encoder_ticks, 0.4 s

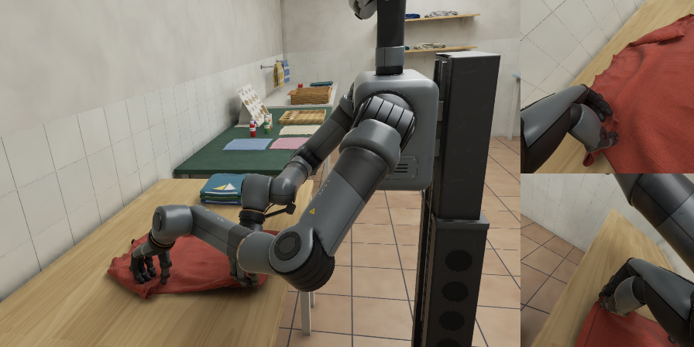R joints 42 11 -73 103 37 -61 10, 362 220 45, 0 1 -100, 16 99 1, 0, tips 14 38 124, 24 49 125, 6 52 125, -13 48 121. L joints 26 45 -40 96 36 -52 25, 628 202 22, 2 0 -100, -94 34 -2, 30, tips 17 -24 123, 26 -71 124, 6 -70 125, -15 -70 121. Torso joints 668. Base. Camera 132 970 586, 23 -92 -33, -97 -22 -7
2528,2178,1220,3223,2470,1349,2167,0,14,38,124,24,49,125,6,52,125,-13,48,121,2344,2562,1594,3139,2459,1454,2328,30,17,-24,123,26,-71,124,6,-70,125,-15,-70,121,668,0,0,2048

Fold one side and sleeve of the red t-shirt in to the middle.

2528,2178,1220,3223,2470,1349,2167,0,22,75,104,22,27,113,6,41,119,-13,47,120,2344,2562,1594,3139,2460,1454,2328,18,17,-30,124,26,-66,125,6,-62,125,-14,-62,121,668,0,0,2048
